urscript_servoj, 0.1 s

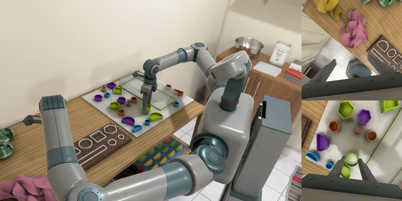R joints 92 64 -96 126 88 -86 61, 480 -331 56, 0 0 -100, 0 -100 0, 54. L joints 111 59 -94 106 104 -100 76, 553 368 226, -1 0 -100, 48 -88 0, 128. Torso joints 640. Base. Camera 86 917 1023, 23 -78 -58, -93 -36 11
servoj([1.6023, 1.1191, -1.6688, 2.1914, 1.5370, -1.5039, 1.0729]) # right
rq_move(146) # right
servoj([1.9298, 1.0301, -1.6448, 1.8426, 1.8164, -1.7470, 1.3249]) # left
rq_move(0) # left
set_torso([0.640])
set_base([0.000, 0.000, 0.0000])

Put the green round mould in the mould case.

servoj([1.6490, 1.0670, -1.6388, 2.1781, 1.5993, -1.5494, 1.1094]) # right
rq_move(166) # right
servoj([1.9298, 1.0297, -1.6448, 1.8411, 1.8165, -1.7472, 1.3238]) # left
set_base([0.000, 0.000, 0.0004])
